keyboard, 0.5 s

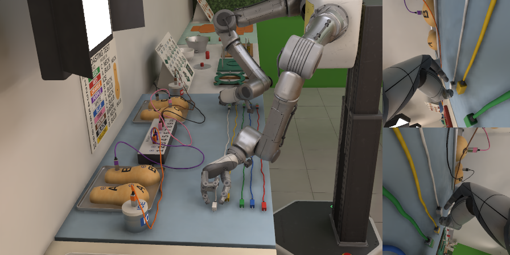R 142 775 1979, 11 57 82, -99 0 14, 12, tips 15 30 134, 16 71 135, 7 47 80, -11 43 71. L 35 777 1179, -10 57 -82, 99 0 -12, 12, tips 15 -30 134, 17 -71 135, 7 -47 80, -11 -43 71. Base. Camera 801, -2 41 91, 100 5 0

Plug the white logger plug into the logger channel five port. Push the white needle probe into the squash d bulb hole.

R> f10 L> f9 w1 x1
